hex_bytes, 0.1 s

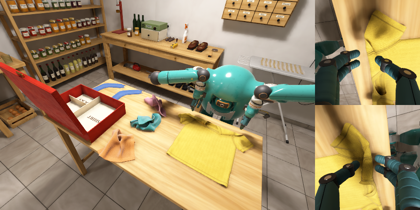R 281 620 757, 1 100 1, 65 -1 76, 30, tips 0 -24 146, 12 23 146, -12 23 146. L 539 619 606, 1 100 1, -65 1 -76, 30, tips 0 24 145, 12 -23 146, -12 -23 146. Base. Camera 714, 3 63 78, 100 -5 0

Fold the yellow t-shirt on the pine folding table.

800800800800800800C3580080080080080080080080080079584D8098017F97E8D048007C180080083D7F8800834801800800800
